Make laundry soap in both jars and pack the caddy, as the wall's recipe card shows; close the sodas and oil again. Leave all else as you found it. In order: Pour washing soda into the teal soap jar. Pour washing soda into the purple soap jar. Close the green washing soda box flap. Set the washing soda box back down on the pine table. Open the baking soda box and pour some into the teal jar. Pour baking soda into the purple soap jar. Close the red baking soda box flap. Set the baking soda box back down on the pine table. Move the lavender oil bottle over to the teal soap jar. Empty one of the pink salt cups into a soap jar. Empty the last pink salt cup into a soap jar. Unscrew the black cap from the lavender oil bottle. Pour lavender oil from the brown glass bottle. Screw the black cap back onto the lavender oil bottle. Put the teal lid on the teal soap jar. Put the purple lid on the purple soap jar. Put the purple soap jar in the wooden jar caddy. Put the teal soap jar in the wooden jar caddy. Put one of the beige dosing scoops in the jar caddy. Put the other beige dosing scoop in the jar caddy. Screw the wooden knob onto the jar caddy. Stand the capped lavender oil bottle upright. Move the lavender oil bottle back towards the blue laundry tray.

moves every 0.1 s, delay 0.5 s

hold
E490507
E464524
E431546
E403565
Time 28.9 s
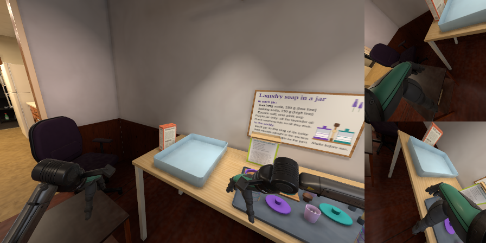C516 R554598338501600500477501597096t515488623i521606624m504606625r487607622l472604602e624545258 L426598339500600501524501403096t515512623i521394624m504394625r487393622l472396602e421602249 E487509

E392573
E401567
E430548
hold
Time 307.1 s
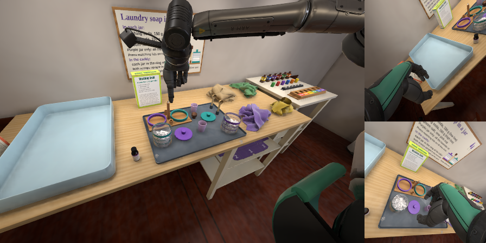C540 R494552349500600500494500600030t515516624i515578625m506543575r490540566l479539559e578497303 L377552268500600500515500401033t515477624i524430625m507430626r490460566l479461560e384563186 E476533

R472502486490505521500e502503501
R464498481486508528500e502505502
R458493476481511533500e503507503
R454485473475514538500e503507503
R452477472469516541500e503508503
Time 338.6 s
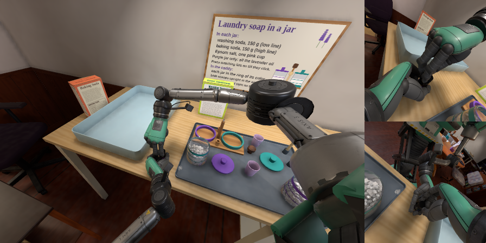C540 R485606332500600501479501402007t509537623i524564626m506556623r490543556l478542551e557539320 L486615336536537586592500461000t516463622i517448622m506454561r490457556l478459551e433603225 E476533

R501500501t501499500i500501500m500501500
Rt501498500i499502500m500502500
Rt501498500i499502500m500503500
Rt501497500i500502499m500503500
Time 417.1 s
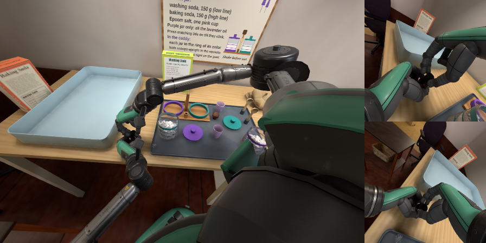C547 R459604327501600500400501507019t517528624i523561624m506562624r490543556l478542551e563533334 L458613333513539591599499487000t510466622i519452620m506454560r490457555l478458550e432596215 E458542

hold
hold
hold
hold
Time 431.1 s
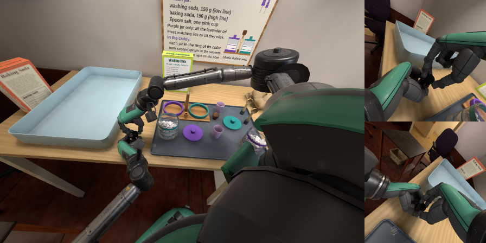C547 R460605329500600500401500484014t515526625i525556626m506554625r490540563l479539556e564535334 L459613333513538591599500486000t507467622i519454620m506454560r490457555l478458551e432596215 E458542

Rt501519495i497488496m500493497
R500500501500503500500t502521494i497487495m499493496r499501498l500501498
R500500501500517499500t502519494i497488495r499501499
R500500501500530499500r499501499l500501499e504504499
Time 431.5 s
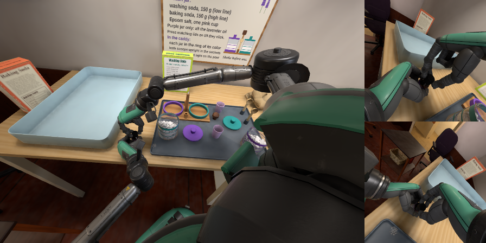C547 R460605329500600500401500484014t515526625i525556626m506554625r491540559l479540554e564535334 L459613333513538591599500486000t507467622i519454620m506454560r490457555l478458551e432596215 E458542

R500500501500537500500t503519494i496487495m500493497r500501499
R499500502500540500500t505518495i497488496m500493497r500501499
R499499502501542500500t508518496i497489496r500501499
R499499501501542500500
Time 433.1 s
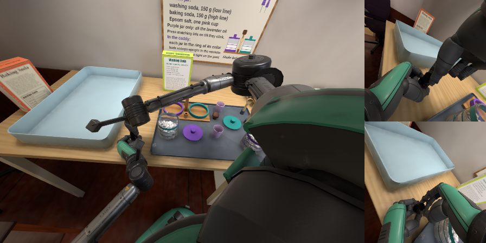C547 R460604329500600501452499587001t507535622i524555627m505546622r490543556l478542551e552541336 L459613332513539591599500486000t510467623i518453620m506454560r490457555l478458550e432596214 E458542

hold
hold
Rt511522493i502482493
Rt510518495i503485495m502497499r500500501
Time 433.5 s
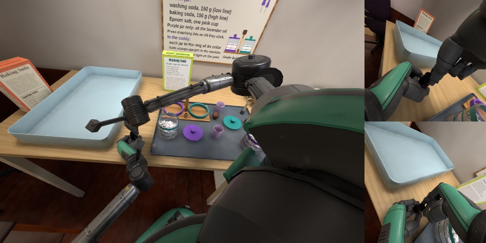C547 R460604330499600501452499588000t506534622i518555626m503545622r490543556l478542551e552541336 L459613332513538591599500486000t510467623i518453620m506454560r490457555l478458550e432596214 E458542

Rt509505499i503496497m502507501r500500503l500499501
Rt507492502i501512499m502519503r500498508l500499505
Rt507488502i501516499m501519503r500498505l501498507
Rt508488501i501516499m501518502r500499503
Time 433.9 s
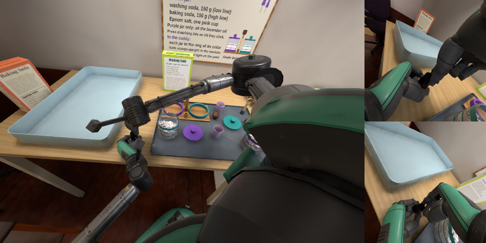C547 R460604330499600501452498588000t507534622i519554627m503545622r490543556l478542551e552541336 L459613332513539591599500486000t510467623i519453620m506454560r490457555l478458550e432596214 E458542

Rt508492501i500508500r500500502l501499504
Rt506496500l500500502
Rt502499500r500500502l500500501
R500496500499500499500t498502500r500500502
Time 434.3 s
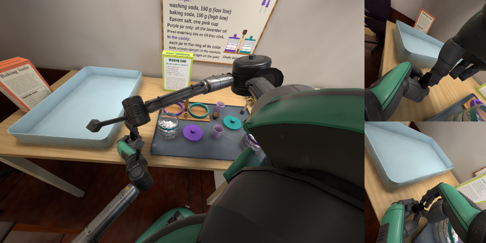C547 R460604330499600501452499588019t510528624i524563626m505561625r490541562l478540556e552541336 L459613332513538591599500487000t509467623i519453620m506454560r490457555l478458550e432596214 E458542

R499490499t497503500
R499480499
R500469500
R501462500
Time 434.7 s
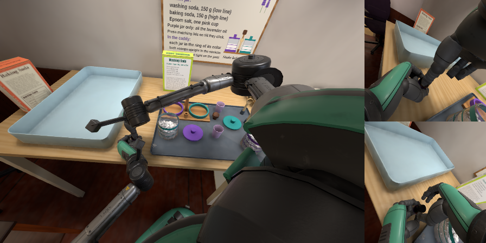C547 R460604329499600501452499588036t518520625i524571626m506571625r490541564l479539559e552541336 L459613333513539591599500486000t508467622i519454620m506454560r490457555l478458550e432596215 E458542

R500460500
R500467500e500485500 L500501500
R500478500 L500500500
R499487500 L500499500
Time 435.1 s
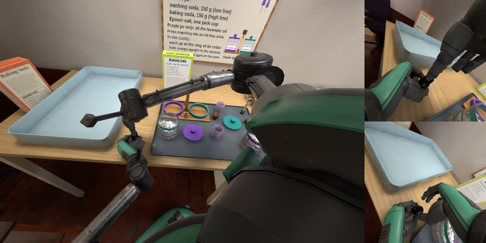C547 R460596329500600500452500588033t515522625i524571626m506571625r490541566l479539559e552538336 L459613333513539591599500486000t508467622i519454620m506454560r490457555l478458550e432596215 E458542

hold
L499499500t502472488i503516490
hold
L500499500
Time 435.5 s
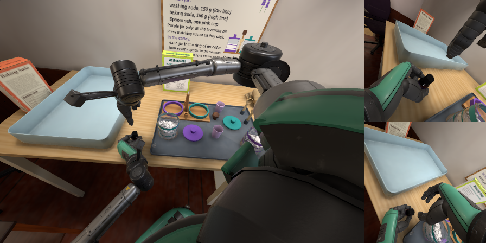C547 R460582329500600500452500588033t515522625i524571626m506571625r490541566l479539559e553532336 L459613333513539591599500486000t507467622i519454620m506454560r490457555l478458551e432596215 E458542

hold
hold
hold
L500499499t502485495i502509495m500500502
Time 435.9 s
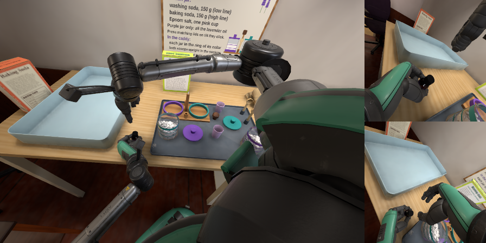C547 R460581329500600500452500588033t515522625i524571626m506571625r490541566l479539559e552532336 L459613332513538591599500486000t506467622i518454620m506454560r490457555l478458551e432596214 E458542

L500499497t501500500i500501500m500500501
L499499495t500501500i500499500
L499499495t500501500i500499500
L499499496i500498500
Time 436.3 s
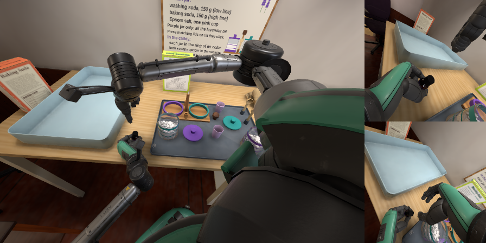C547 R460581329500600500452500588033t515522625i524571626m506571625r490541566l479539559e552532336 L459613332513538592599500486000t505467622i518454620m506454560r490457555l478458551e432596214 E458542

L500499496t500501500i499496501
L500499496t505508501i498484503m500502504r500502504l500502503
L500499497t509516502i498472504m500502508r500501504l501503505
L499499497t508512501r500502507l501502506
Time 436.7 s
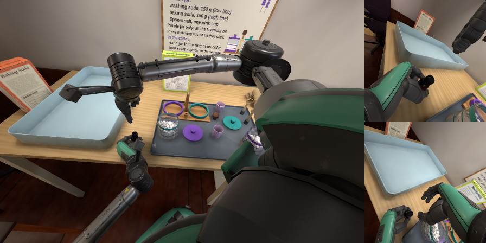C547 R460581329500600500452500588033t515522625i524571626m506571625r490541566l479539559e552532336 L459613331513538592599500486003t505471622i518452620m506454560r490457555l478458551e431596213 E458542

Lt504506500i499488501m500501508r500501504
L500500499t502500500m500500506l500500504
Lm500500505r500500502l500500502
Ll500500502
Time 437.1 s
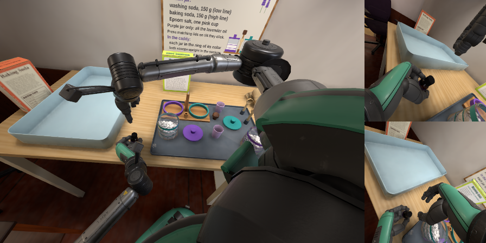C547 R460581329500600500452500588033t515522625i524571626m506571625r490541566l479539559e552532336 L459612329513538592599500486018t510478624i516435624m506456564r490459559l478460553e431597212 E458542

Lr500500502
Lr500500502
hold
hold
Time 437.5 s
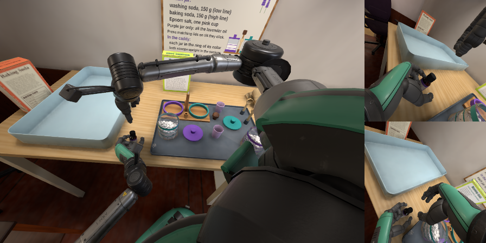C547 R460581329500600500452500588033t515522625i524571626m506571625r490541566l479539559e552532336 L458612329513538592599500486029t515484624i515423625m506456573r490460563l478461558e431597211 E458542

Li500499500
hold
hold
hold
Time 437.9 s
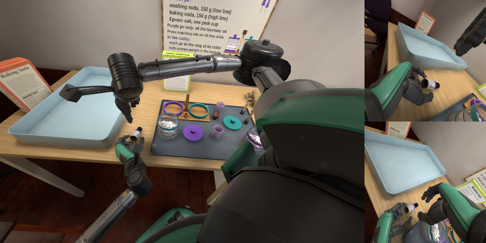C547 R460581329500600500452500588033t515522625i524571626m506571625r490541566l479539559e552532336 L458612329513538592599500486029t515484624i515423625m506456574r490460565l478461559e431597211 E458542

hold
hold
hold
hold
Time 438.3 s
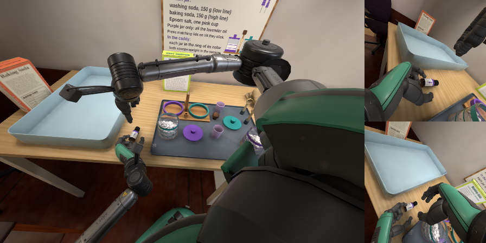C547 R460581329500600500452500588033t515522625i524571626m506571625r490541566l479539559e552532336 L458612329513538592599500486029t515484624i515423625m506456574r490460566l478461559e431597211 E458542

hold
hold
L499497495
L499493490
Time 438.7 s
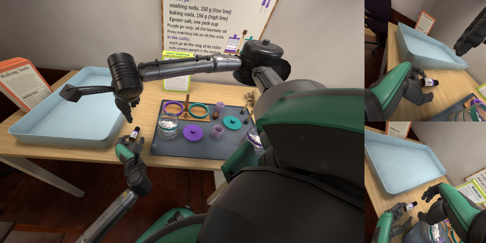C547 R460581329500600500452500588033t515522625i524571626m506571625r490541566l479539559e552532336 L458612329513538592599500486029t515484624i515423625m506456574r490460566l478461559e431597211 E458542

L498487483
L498480479
L497471480e487497490
L498463485e488495497
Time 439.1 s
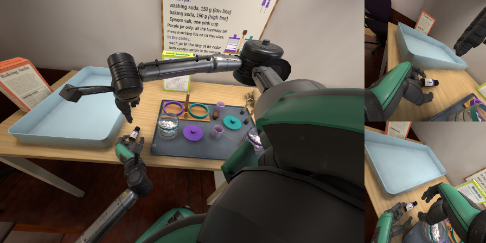C547 R460581329500600500452500588033t515522625i524571626m506571625r490541566l479539559e552532336 L458612328513538592599500486029t515484624i515423625m506456574r490460566l478461559e430597211 E458542

L499455493e493495505
L500452499e497495512
L501462501e499496513
L500475501
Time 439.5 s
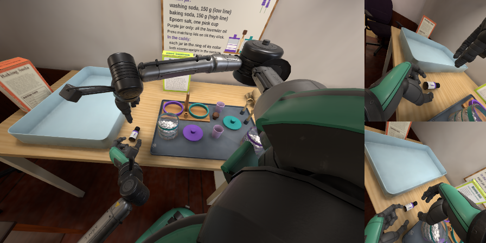C547 R460581329500600500452500588033t515522625i524571626m506571625r490541566l479539559e552532336 L457603320513538591599500487029t515484624i515423625m506456574r490460566l478461559e426596206 E458542

L500487500
hold
hold
hold
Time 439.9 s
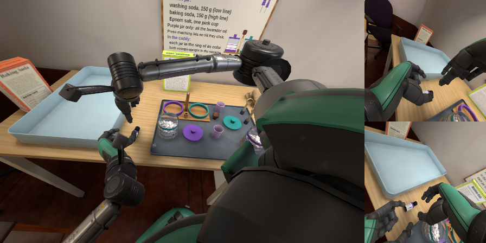C547 R460581329500600500452500588033t515522625i524571626m506571625r490541566l479539559e552532336 L457585318513539591599500486029t515484624i515423625m506456574r490460566l478461559e424594209 E458542

hold
L497502500499500500500
L488507499496499501500
L474514497491497501500e495500491
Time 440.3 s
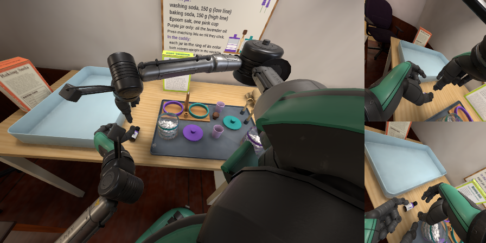C547 R460581329500600500452500588033t515522625i524571626m506571625r490541566l479539559e553532336 L457582318513538591599500487029t515484624i515423625m506456574r490460566l478461559e424594210 E458542

L458522494486495502500e494500485
L444530488481494502500e491500479
L433534480478494501500e488498474
L425536471475495500500e486496469
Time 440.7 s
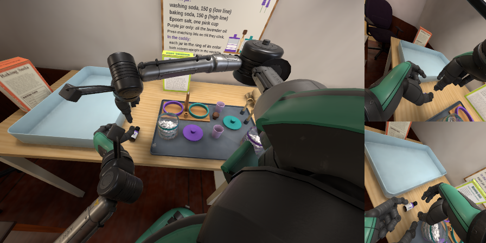C547 R460581329500600500452500588033t515522625i524571626m506571625r490541566l479539559e552532336 L455583318512541591599500487029t515484624i515423625m506456574r490460566l478461559e423594209 E458542

R500499500500499500500 L421534461474497499500e486493466
L422529452474498497500e486491464
L426521445476499496500e486488464
L432512443478501495500e487486465
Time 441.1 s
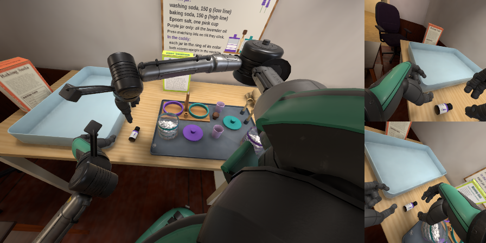C547 R460581329500600500452500588033t515522625i524571626m506571625r490541566l479539559e552532336 L432597312504564577600500495029t515484624i515423625m506456574r490460566l478461559e420593201 E458542

L440503443481503495500e488484467
L449494447485504495500e490483470
L459489453489505496500e491483474
L468486461492505497500e493484478
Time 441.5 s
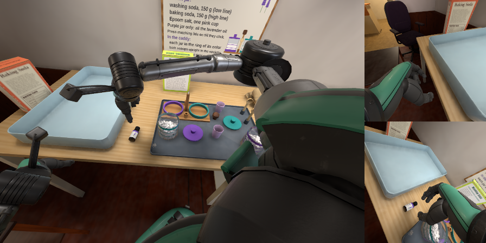C547 R460581329500600500451500587033t515522625i524571626m506571625r490541566l479539559e553532336 L398610291505587548600494499029t515483624i515422625m506456574r490460566l478461559e413589185 E458542

L477487470494505498500e495487484
L484489480496503498500
L492493489498502499500
hold
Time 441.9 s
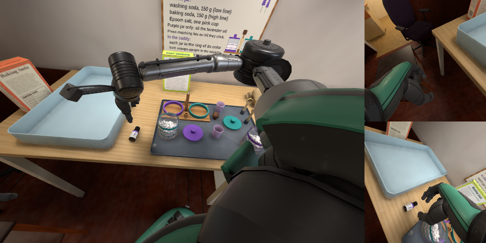C547 R460581329500600500451500587033t515522625i524571626m506571625r490541566l479539559e553532336 L376610268515595526599486495029t515483624i515422625m506456574r490460566l478461559e409582171 E458542

hold
hold
hold
hold
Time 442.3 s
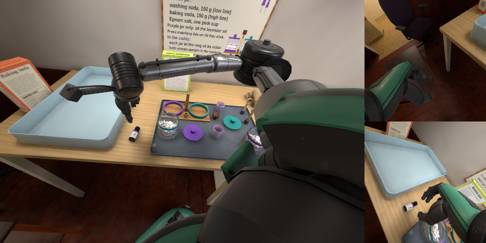C547 R460581329500600500451500587033t515522625i524571626m506571625r490541566l479539559e553532336 L368605258519596519598483491029t515483624i515422625m506456574r490460566l478461559e407578166 E458542

hold
L497498497499500500500
L493493490498502499500
L487487481498504499500
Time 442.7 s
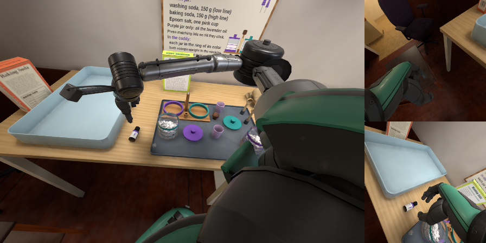C547 R460581329500600500451500587033t515522625i524571626m506571625r490541566l479539559e553532336 L368605258519596519598483490029t515483624i515422625m506456574r490460566l478461559e407577166 E458542

L482479473497507498500
L479469468497510498500
L479458465497513499500
L482447465498516501500e494468479
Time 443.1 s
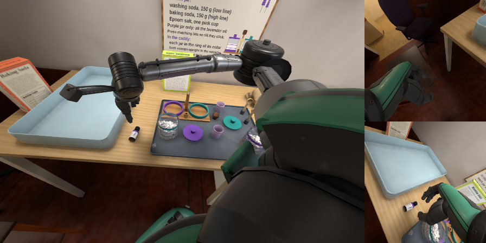C547 R460581329500600500451500587033t515522625i524571626m506571625r490541566l479539559e553532336 L367604256519597518598482490029t515483624i515422625m506456574r490460566l478461559e406576165 E458542

L487437469499519502500e494463479
L494430474500522504500e494459482
L502425481501525506500e496456483
L510424489502528508500e496456489
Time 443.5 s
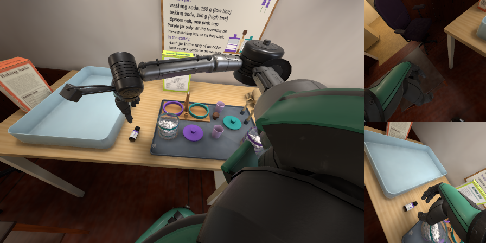C547 R460581329500600500451500587033t515522625i524571626m506571625r490541566l479539559e553532336 L359591242523597510595480477029t515483624i515422625m506456574r490460566l478461559e404567156 E458542

L517426496502528509500e497458493
L522434500501527509500e498462496
L524445503501524508500e498468498
L522456504501520507500e500475500
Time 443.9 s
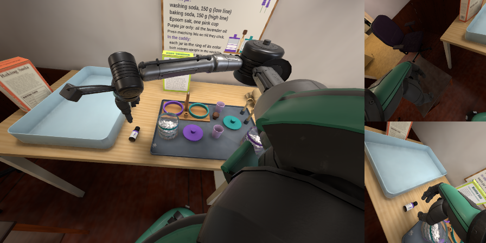C547 R460581329500600500451500587033t515522625i524571626m506571625r490541566l479539559e553532336 L356562230519598503584485447029t515483624i515422625m506456574r490460566l478461559e402549148 E458542

L517470503501515505500
L510482502501509503500
hold
hold
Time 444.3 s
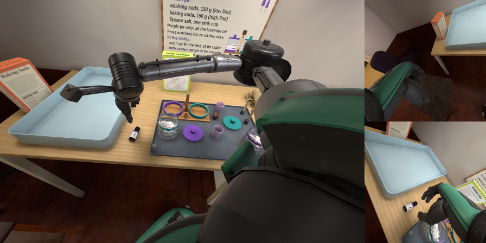C547 R460581329500600500451500587033t515522625i524571626m506571625r490541566l479539559e553532336 L364534229505600500557497418029t515483624i515422625m506456574r490460566l478461559e401533146 E458542

hold
L500500500
hold
L500501500
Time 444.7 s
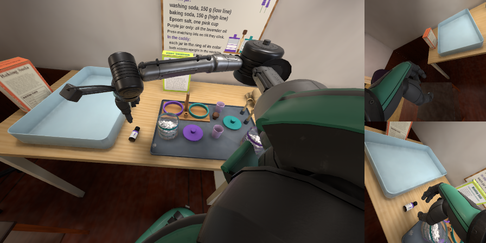C547 R460581329500600500451500587033t515522625i524571626m506571625r490541566l479539559e553532336 L369525230499600500544500410029t515483624i515422625m506456574r490460566l478461559e401528146 E458542

L500506500
L500513500
L501523500
L500533499e504527496
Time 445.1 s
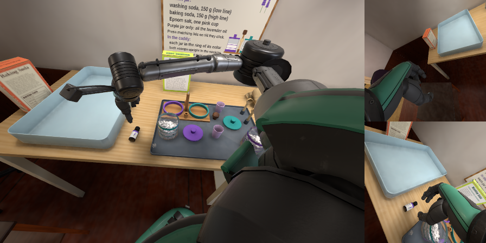C547 R460581329500600500451500587033t515522625i524571626m506571625r490541566l479539559e553532336 L369525230500600500545500410029t515483624i515422625m506456574r490460566l478461559e401528146 E458542

L500538499e506529496
L501536499
L501527500
L500517501
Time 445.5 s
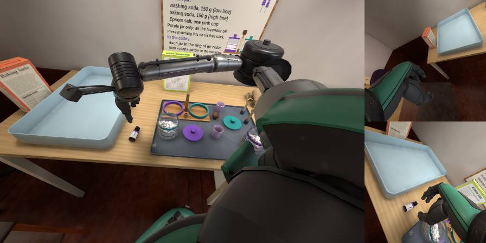C547 R460581329500600500451500587033t515522625i524571626m506571625r490541566l479539559e553532336 L369531230500600500545500411029t515483624i515422625m506456574r490460566l478461559e401534146 E458542

L500508500
L500502500500500499500
hold
hold
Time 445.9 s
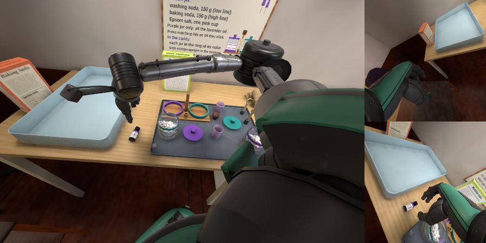C547 R460581329500600500451500587033t515522625i524571626m506571625r490541566l479539559e553532336 L369546230500600500545500411029t515483624i515422625m506456574r490460566l478461559e404546144 E458542

hold
R509501502500499500500t500498500i500502500m500503500
R520503505500498500500t500496500i500504500m500505500
R535505510500496500500m500504500
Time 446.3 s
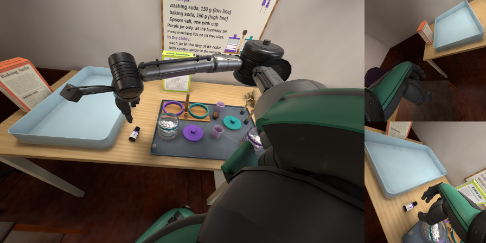C547 R460581329500600500451500587033t515522625i524571626m506571625r490541566l479539559e553532336 L369548230501600500545500411029t515483624i515422625m506456574r490460566l478461559e404547144 E458542

R548507514500495500500
R555508515500494500500
R557509516499493500500
R557509516499493500500
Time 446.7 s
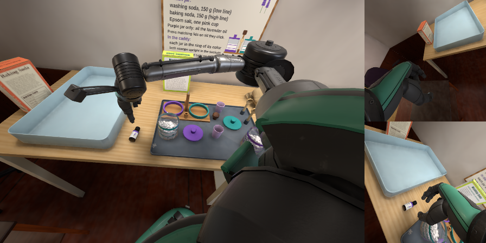C547 R464582330500600500450500586037t515521625i524573626m506573625r490541566l479539559e558532335 L369548230501600500545500411029t515483624i515422625m506456574r490460566l478461559e404547144 E458542

R557508516500493500500
R557508516500493500500e547499441
R558509516500493500500e539499439
R557509517500493500500e529497443
